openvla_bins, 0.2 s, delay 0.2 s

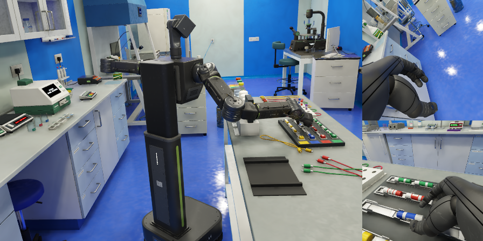R 635 11 1596, 7 48 88, 100 -5 -5, 15, tips 12 20 104, 12 59 106, 6 37 62, -9 34 56, -18 33 50. L -255 -252 2302, 6 95 32, 10 31 -94, 36, tips 13 -15 105, 20 -64 105, 6 -64 105, -8 -34 55, -18 -33 50. Base. Camera 614, -6 -95 -32

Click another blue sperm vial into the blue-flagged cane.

128 129 128 128 128 128 0 128 132 128 129 125 127 128 128 127 128 128 127 128 128 128 128 128 128 128 128 128 114 128 128 128 128 128 128 128 128 128 128 128 128 128 128 128 128 128 128
